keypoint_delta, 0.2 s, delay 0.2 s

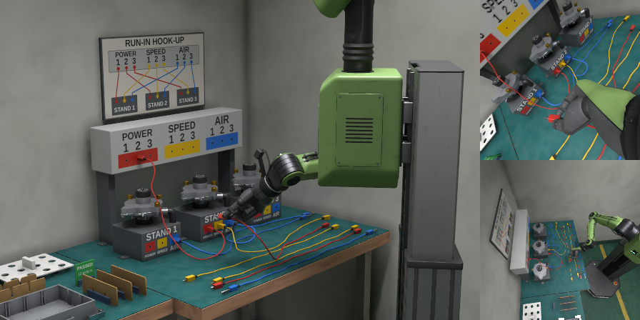R -37 583 1990, -83 53 -18, 10 47 88, 2, tips 16 35 124, 16 58 125, 7 45 63, -10 44 56. Base. Camera 733, 0 21 98, 100 1 0

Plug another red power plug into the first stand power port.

R429535483477465541481468527t502515495i502486495m500500500r500500500 B500500500
